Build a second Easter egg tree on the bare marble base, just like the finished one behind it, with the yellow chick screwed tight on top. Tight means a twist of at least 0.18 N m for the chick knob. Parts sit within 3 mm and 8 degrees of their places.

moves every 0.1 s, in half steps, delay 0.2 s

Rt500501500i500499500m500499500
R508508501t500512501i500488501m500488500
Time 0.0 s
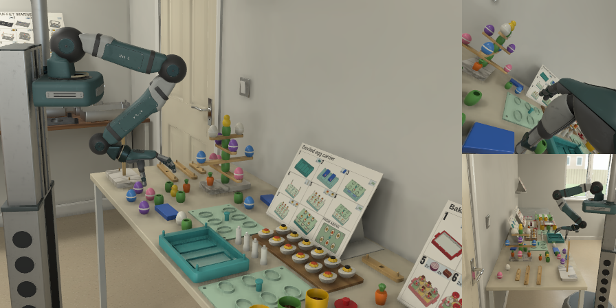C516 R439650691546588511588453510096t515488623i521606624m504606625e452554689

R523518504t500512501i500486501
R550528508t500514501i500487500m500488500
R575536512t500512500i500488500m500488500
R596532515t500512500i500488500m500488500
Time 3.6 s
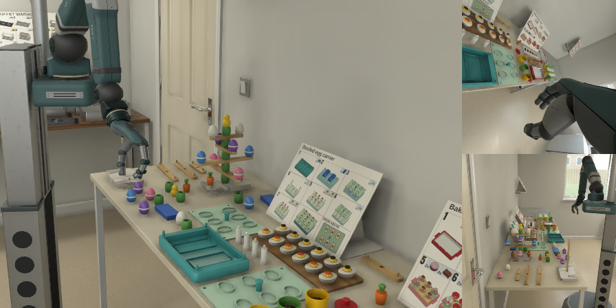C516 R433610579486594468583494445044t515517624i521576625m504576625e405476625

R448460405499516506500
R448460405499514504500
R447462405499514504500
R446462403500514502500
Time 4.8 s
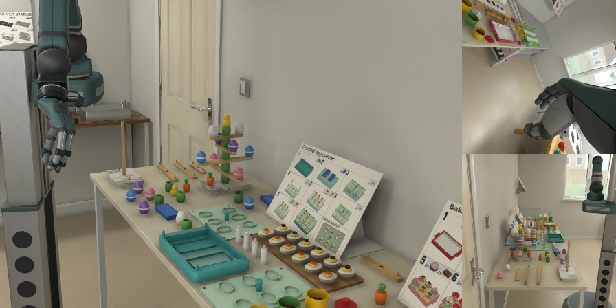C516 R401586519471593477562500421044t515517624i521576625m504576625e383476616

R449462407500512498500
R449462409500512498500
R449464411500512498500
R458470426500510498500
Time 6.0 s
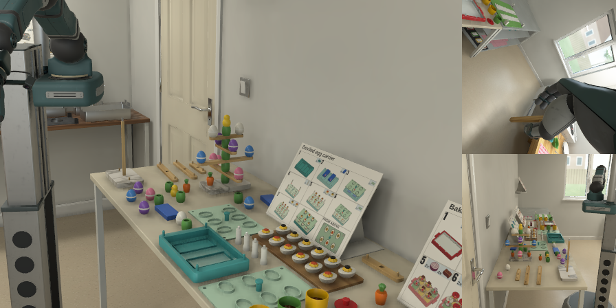C516 R382572484470594484548500412044t515517624i521576625m504576625e375496600

hold
B500500504
B500500509
B500500516
B500500522
R502500502 B500500529
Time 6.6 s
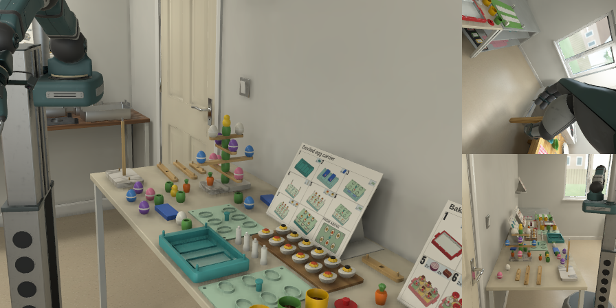C516 R384571484470594483549500413044t515517624i521576625m504576625e376496601

B500500535
B500500540
B500500545
R502498500 B500500551
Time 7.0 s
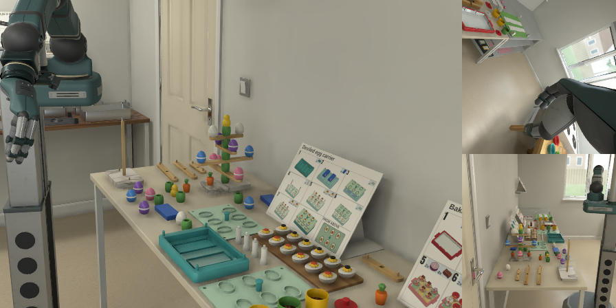C516 R400572487472594481556500417044t515517624i521576625m504576625e382495603

B500500556
B500500561
R500500502500500500500 B500500565
B500500570
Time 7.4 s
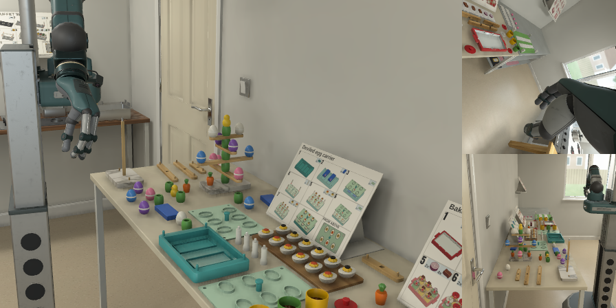C516 R428571496475594477567500426044t515517624i521576625m504576625e393495607

B500500573
B500500576
B500500578
B500500581
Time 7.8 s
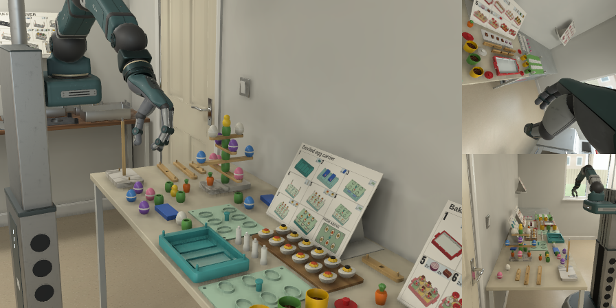C516 R462571514480594472581500441044t515517624i521576625m504576625e405495616

B500500584
R502500502 B500500585
B500500586
B500500586
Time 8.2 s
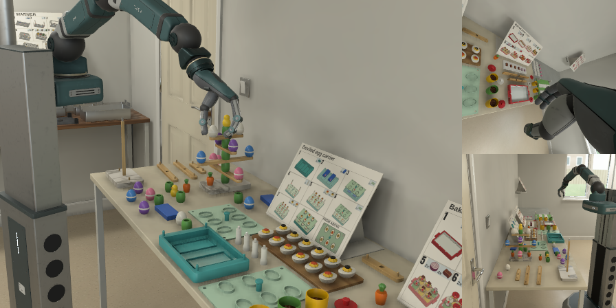C516 R497571545487594468593500463044t515517624i521576625m504576625e418495630

B500500587
B500500586
B500500586
B500500585
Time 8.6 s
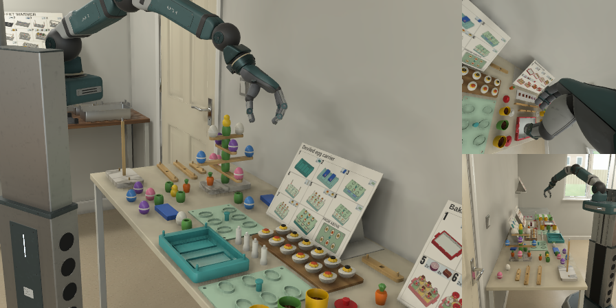C516 R526571585496594466599500487044t515517624i521576625m504576625e427496648

B500500583
B500500580
B500500578
B500500575
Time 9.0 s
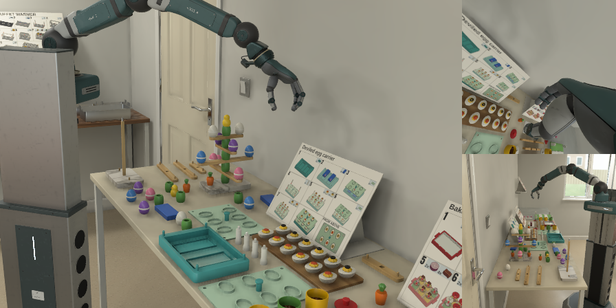C516 R543571631504594466599500513044t515517624i521576625m504576625e431496666

B500500571
R500500498 B500500567
B500500563
B500500558
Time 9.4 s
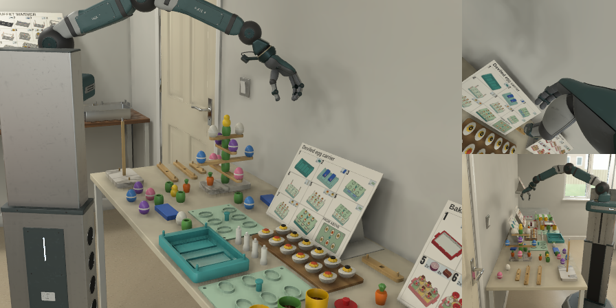C516 R547571674512594468594500535044t515517624i521576625m504576625e431496684

B500500553
B500500548
B500500543
B500500538
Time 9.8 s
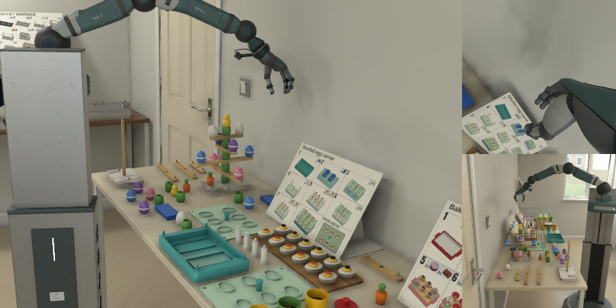C516 R545572708517594470586500551044t515517624i521576625m504576625e428496697

R500500498 B500500532
B500500525
B500500519
B500500513
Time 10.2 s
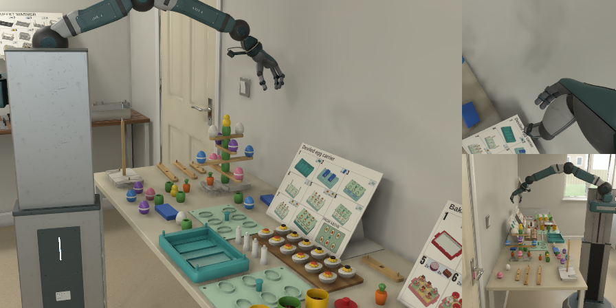C516 R539572729520594473580500560044t515517624i521576625m504576625e425496705

R500498498 B500500506
B499500502
B494500500
R500500500 B488500500
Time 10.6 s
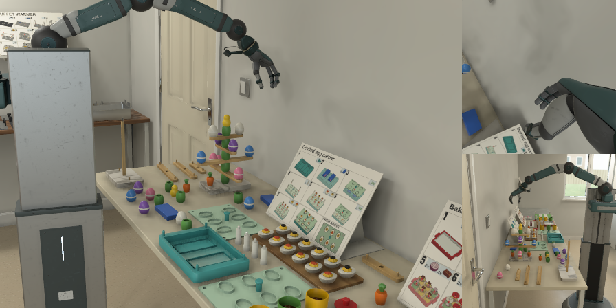C516 R537571736522594473577500563044t515517624i521576625m504576625e424495708

B482500500
B477500501
B472500502
B466500502
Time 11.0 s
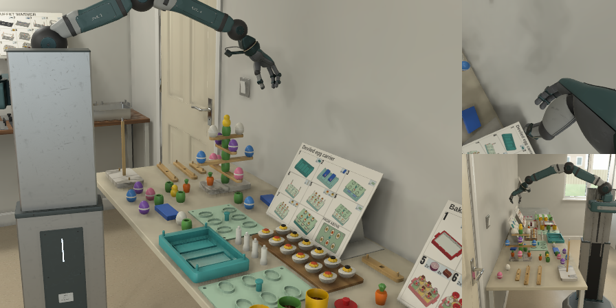C516 R538571732522594473577500563044t515517624i521576625m504576625e425495703

B461500502
B456500503
B451500503
B446500503
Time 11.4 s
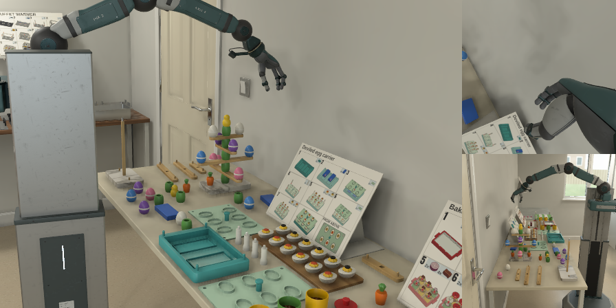C516 R542571720522594473577500564044t515517624i521576625m504576625e429495690

B443500504
B439500504
B436500504
B433500504
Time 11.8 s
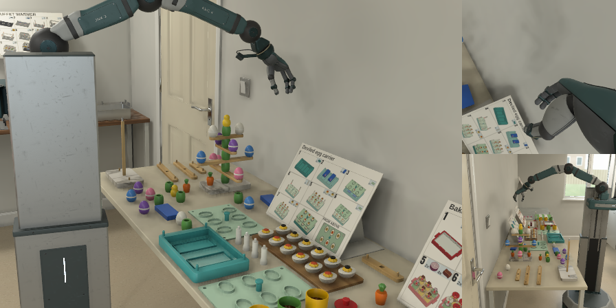C516 R549571700522594474576500565044t515517624i521576625m504576625e436495670

B430499505
B428499505
B427500503
B426500502
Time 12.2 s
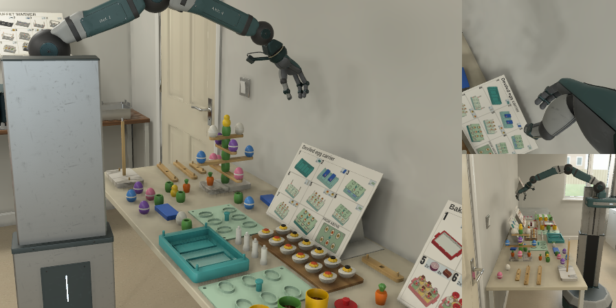C516 R557571676522594474575500566044t515517624i521576625m504576625e445495644

B425500504
B425500505
B425500505
B426499505
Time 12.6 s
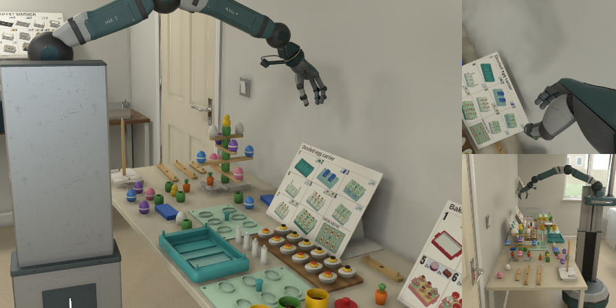C516 R568571648523594474575500566044t515517624i521576625m504576625e456495615

B427499505
B428500503
B430500502
B433500504
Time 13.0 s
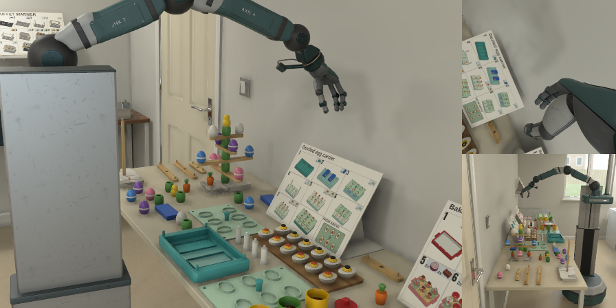C516 R578571621523594475574500568044t515517624i521576625m504576625e466495586

B436500504
B439500504
B442500504
B447500503
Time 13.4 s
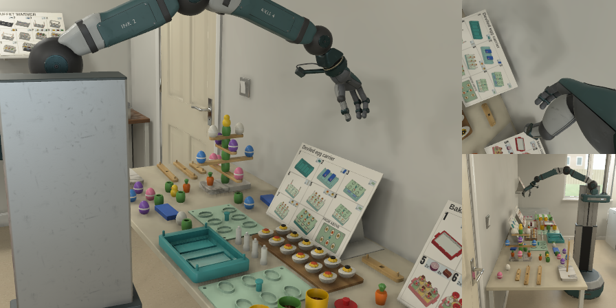C516 R588571595523594475573500568044t515517624i521576625m504576625e477495559

B451500503
B456500503
B461500503
B466500502
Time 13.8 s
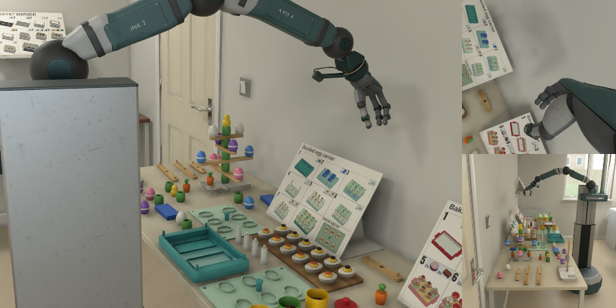C516 R596571575523594475573500569044t515517624i521576625m504576625e485495538

B471500502
B476500501
B482500501
B488500501
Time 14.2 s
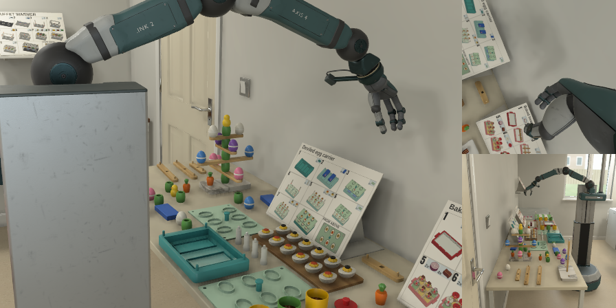C516 R601571562524594475572500569044t515517624i521576625m504576625e490495525

B494500500
hold
hold
hold
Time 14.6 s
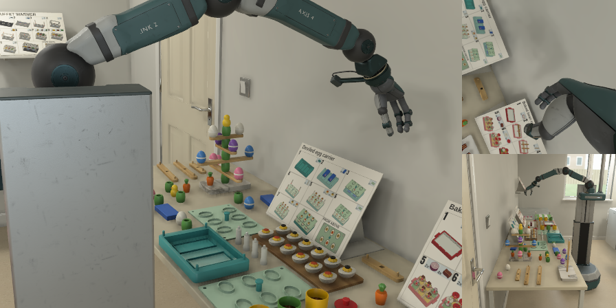C516 R603571558524594475572500570044t515517624i521576625m504576625e493495520

hold
hold
R500504500
R500510500e500512500
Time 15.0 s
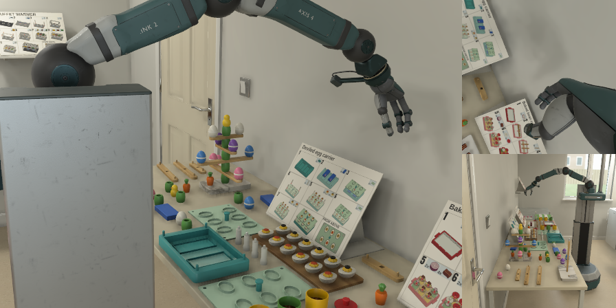C516 R603571558524594475572500570044t515517624i521576625m504576625e493495520

R500518500e500520500
R500526500e500526500
R500530500e500532500
R498538500e500540500
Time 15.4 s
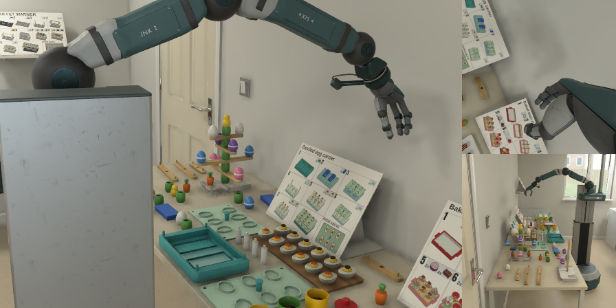C516 R603574557524594475572500569044t515517624i521576625m504576625e493498520

R498544500e500544500
R500550500e502546500
R500554500e502546502
R500548500e502544500
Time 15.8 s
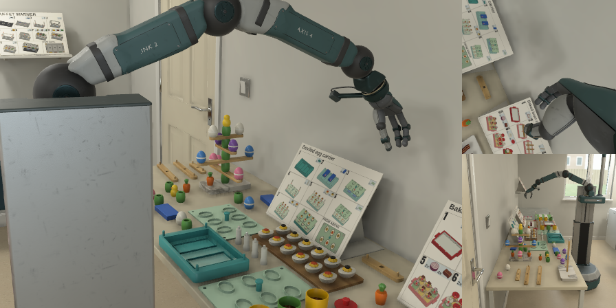C516 R603582558524594475572500569044t515517624i521576625m504576625e493506520

R500542500e500542500
R500538500e500540500
R500540500e500540500
R500540500e500538500
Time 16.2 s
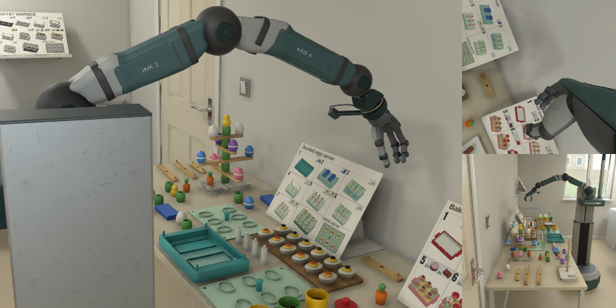C516 R603592558524594475572500569044t515517624i521576625m504576625e493515520

R500538500e500538500
R498536500e498536500
R498536498e498538500
R500540500e500542500
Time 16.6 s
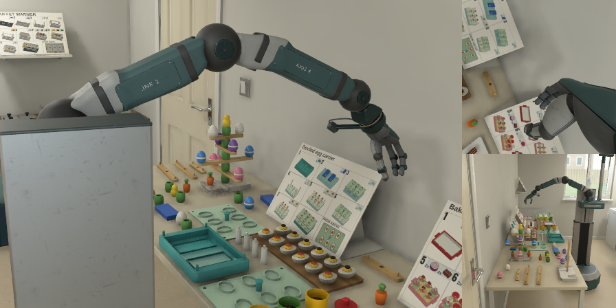C516 R603601558524594475572500569044t515517624i521576625m504576625e493524520

R500542500e500542500
R500540500e500540500
R500540500e500540500
R500540500e500540500
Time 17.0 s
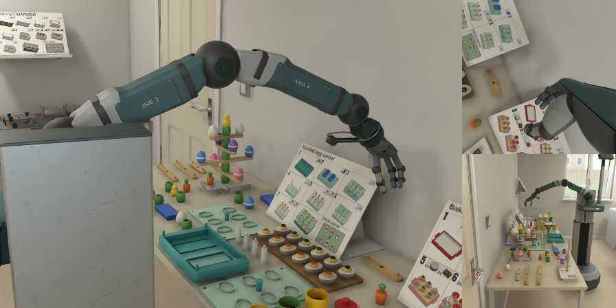C516 R603609558524594475572500569044t515517624i521576625m504576625e493532520

R500540500e500540500
R500538500e500540500
R500538498e500540500
R500538498e500540500
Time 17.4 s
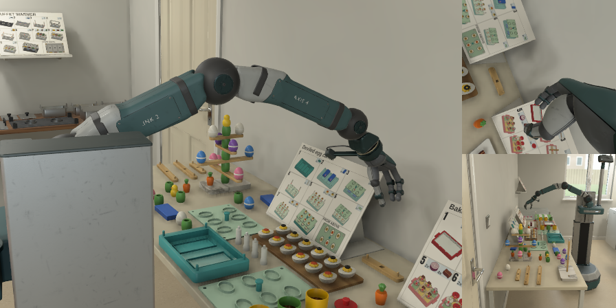C516 R603618558524594475572500569044t515517624i521576625m504576625e493541520

R500542500e500542500
R500542500e500542500
R500542500e500542500
R498540500e500540500
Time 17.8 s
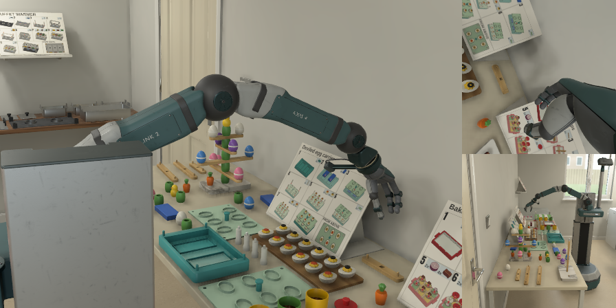C516 R603627557524594475572500569044t515517624i521576625m504576625e493550520

R498540500e500540500
R500540500e500542500
R500542500e500544500
R500544500e500544500
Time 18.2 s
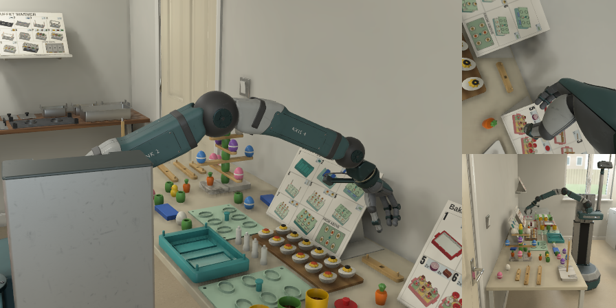C516 R603636558524594475572500569044t515517624i521576625m504576625e493559520

R500544500e500544500
R500544500e500544500
R500544500e500544500
R500542500e500542500
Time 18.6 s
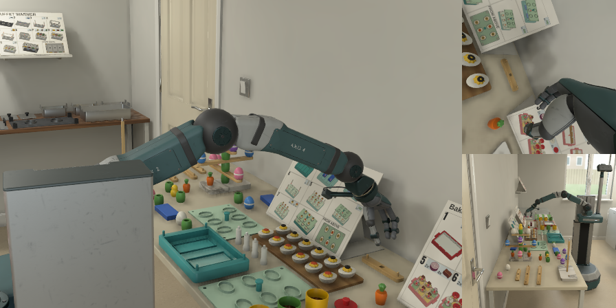C516 R603645558524594475572500569044t515517624i521576625m504576625e493568520

R500540500e500540500
R500538500e500538500
R500534500e500536500
R500528500e498534498
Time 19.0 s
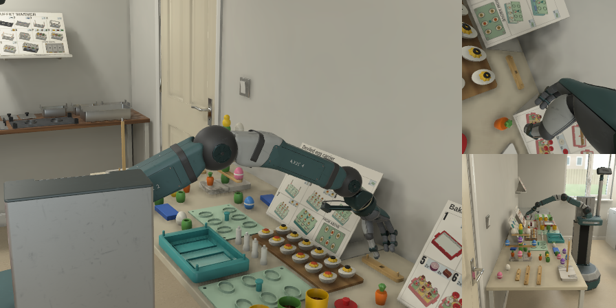C516 R603654558524594475572500569044t515517624i521576625m504576625e493577520

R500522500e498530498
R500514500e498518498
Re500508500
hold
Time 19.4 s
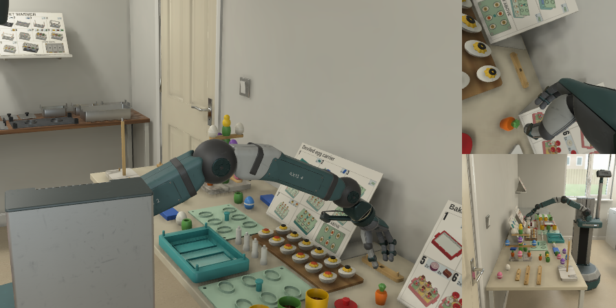C516 R603661558524594475572500569044t515517624i521576625m504576625e493584520

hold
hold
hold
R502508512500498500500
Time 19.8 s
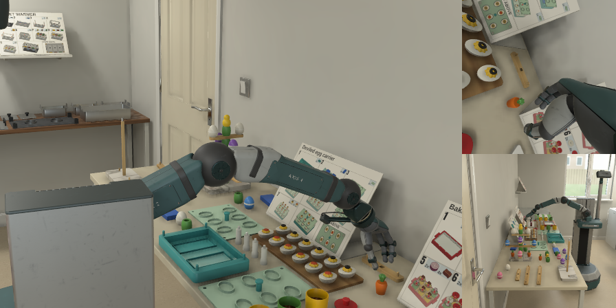C516 R603661558524594475572500569044t515517624i521576625m504576625e493585520

R506516527500496500500
R511528545500494500500
R515534556500494500500
R514532550500494500500
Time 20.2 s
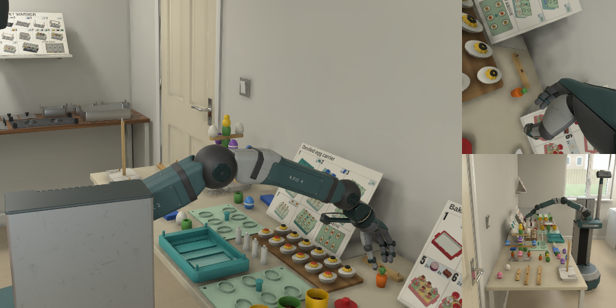C516 R604663560524594476571500570044t515517624i521576625m504576625e494588521

R510526535
R503512518
R499504508
hold
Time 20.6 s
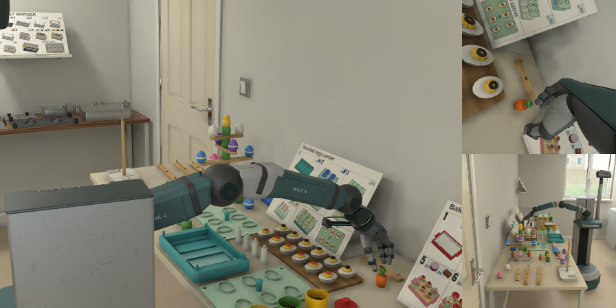C516 R607669570524594476568501573044t515517624i521576625m504576625e497600526

hold
R502494512497492494500
R502492524494486491500
R503498530493484491500
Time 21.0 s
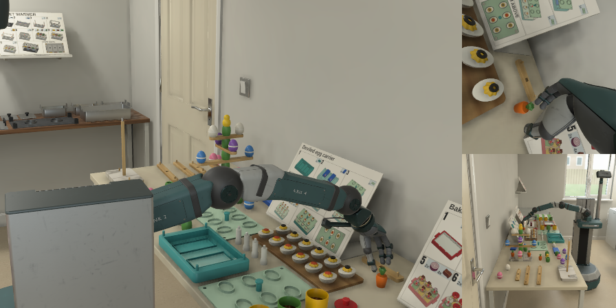C516 R607670571525594477568500573044t515517624i521576625m504576625e497601526

R504508528493486493500
R503506518495490495500
R499504508
hold
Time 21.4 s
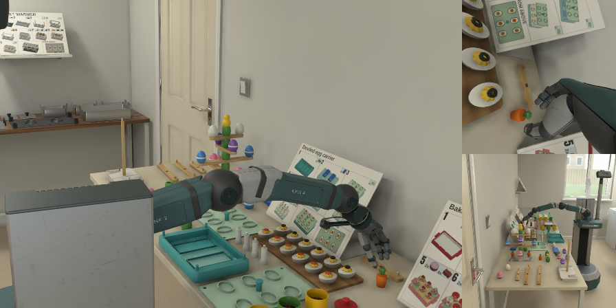C516 R608669576533591475560500580044t515517624i521576625m504576625e497604528

R500500500
R500502500
R504516497
R507532495500502500500
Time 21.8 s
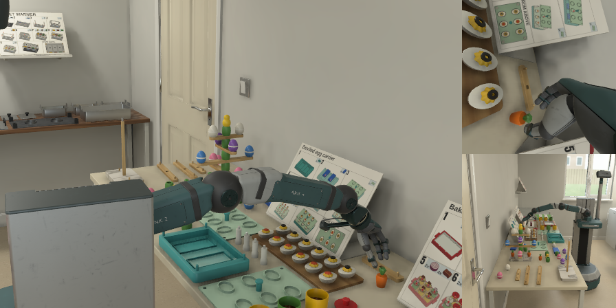C516 R608670577534591475559500581044t515517624i521576625m504576625e497605529

R509542493
R507540493t500505500i500495500m500495500
R505536493500502500500
R505528495t500505500i500495500m500495500
